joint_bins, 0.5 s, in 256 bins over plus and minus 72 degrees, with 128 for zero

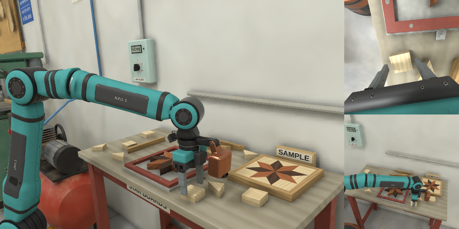R joints 34 12 93 0 75 22, 649 -403 891, 0 0 -100, 83 55 0, 71. Camera 397 -1138 1291, 26 94 -22, 96 -28 -7

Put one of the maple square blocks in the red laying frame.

128 128 129 128 127 128 72
